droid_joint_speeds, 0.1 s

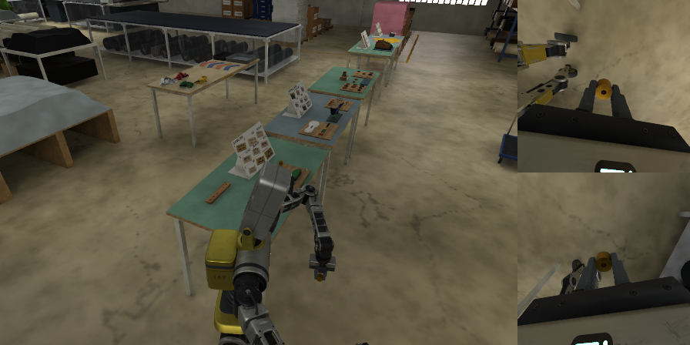R joints 87 62 -104 102 -95 74 -137, 430 -312 91, 0 0 -100, -5 -100 0, 26. L joints 85 44 -101 123 -101 80 165, 344 141 104, 1 0 -100, 100 -8 1, 26. Torso joints 488. Base. Camera 127 -861 1313, -6 84 -54, 100 8 1

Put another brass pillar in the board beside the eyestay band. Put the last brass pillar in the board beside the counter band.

[0.00, -0.01, 0.00, 0.00, 0.00, 0.01, 0.01, 0.86, 0.00, 0.01, 0.00, 0.00, 0.00, -0.01, -0.02, 0.86, 0.000, 0.281, 0.003, 0.37]
